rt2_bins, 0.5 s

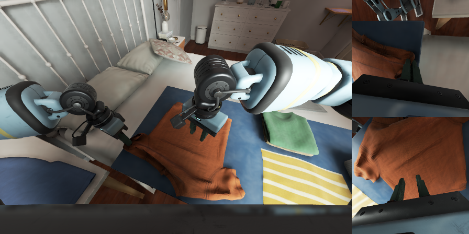R 412 -74 889, 0 -1 -100, 67 74 -1, 30. L 415 184 826, -13 -32 -94, 49 80 -34, 3. Base. Head 0 52. Camera 212 0 1232, 62 0 -78, 0 -100 0

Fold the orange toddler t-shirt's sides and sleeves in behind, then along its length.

0 144 123 127 126 126 136 86 128 128 128 128 128 128 247 128 128 128 128 128
